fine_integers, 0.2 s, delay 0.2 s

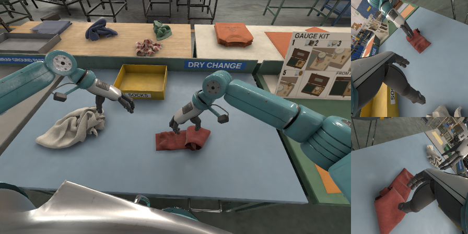R 425 54 923, 6 -15 -99, -30 94 -16, 56, tips 15 11 124, 21 82 126, 4 82 125. L 414 340 961, -3 8 -100, -38 92 8, 96, tips 15 12 123, 21 -106 124, 4 -106 125. Base. Head 15 53. Camera 126 20 1396, 58 16 -80, 26 -97 0
42464,5388,92252,-4825,30621,-2401,5595,1498,1112,12417,2061,8208,12567,367,8205,12518,41374,34011,96084,6045,-30615,-1256,9600,1475,1175,12258,2138,-10621,12402,410,-10603,12506,0,0,0,2651,9224

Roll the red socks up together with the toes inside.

42890,3055,93042,-2652,31201,1029,5582,1517,1052,12460,2065,8171,12567,373,8184,12523,41375,33985,96090,6045,-30615,-1271,9600,1480,1186,12254,2131,-10627,12433,416,-10608,12497,-9,20,0,2625,9230
